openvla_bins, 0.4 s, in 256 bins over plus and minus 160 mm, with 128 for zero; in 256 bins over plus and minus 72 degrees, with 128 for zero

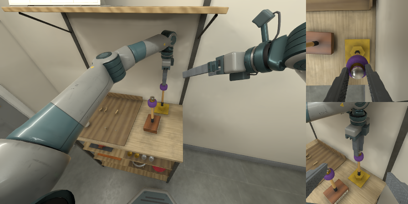R 189 -116 416, -38 -6 92, 92 -15 37, 128. L 77 -140 707, -1 73 69, 7 -68 73, 36. Base. Camera 1505, 0 -72 -69

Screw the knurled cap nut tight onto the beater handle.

128 128 128 128 128 128 255 128 128 128 128 100 102 72 128 128 128
